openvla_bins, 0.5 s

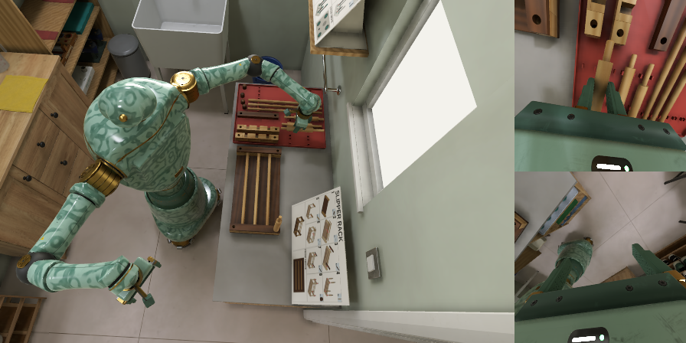R -353 347 915, -4 43 90, -51 77 -38, 110. L 192 -216 1448, -18 41 89, 10 -90 43, 22. Base. Camera 1297, 3 -43 -90

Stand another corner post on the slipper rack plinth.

128 128 128 128 128 128 255 88 181 76 113 198 142 1 128 128 128
